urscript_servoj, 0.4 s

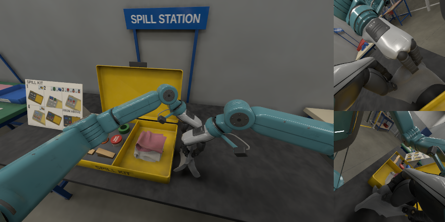R joints 92 36 -85 112 95 -57 -17, 415 -30 146, -1 -1 -100, 1 100 -1, 0, tips 16 35 124, 22 51 124, 5 49 126. L joints 78 16 -64 84 86 -75 -29, 495 -28 146, 0 0 -100, 1 100 0, 0, tips 16 -35 125, 20 -50 125, 2 -46 125. Torso joints 281. Base. Camera 164 15 530, 79 14 -60, 17 -99 0
servoj([1.5988, 0.6301, -1.4868, 1.9498, 1.6645, -1.0029, -0.2933]) # right
rq_move(255) # right
set_thumb([0.016, 0.035, 0.124]) # right
set_index([0.022, 0.051, 0.124]) # right
set_middle([0.005, 0.049, 0.126]) # right
servoj([1.3665, 0.2756, -1.1112, 1.4718, 1.4985, -1.3081, -0.5149]) # left
rq_move(255) # left
set_thumb([0.016, -0.035, 0.125]) # left
set_index([0.020, -0.050, 0.125]) # left
set_middle([0.002, -0.046, 0.125]) # left
set_torso([0.281])
set_base([0.000, 0.000, 0.0000])

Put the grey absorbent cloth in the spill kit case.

servoj([1.5715, 0.5338, -1.5126, 1.9060, 1.5898, -0.9713, -0.2347]) # right
set_thumb([0.019, 0.068, 0.109]) # right
set_index([0.019, 0.033, 0.115]) # right
set_middle([0.005, 0.036, 0.119]) # right
servoj([1.3183, 0.3615, -1.0978, 1.5288, 1.5064, -1.3036, -0.5557]) # left
rq_move(254) # left
set_thumb([0.020, -0.069, 0.109]) # left
set_index([0.019, -0.030, 0.115]) # left
set_middle([0.005, -0.037, 0.119]) # left
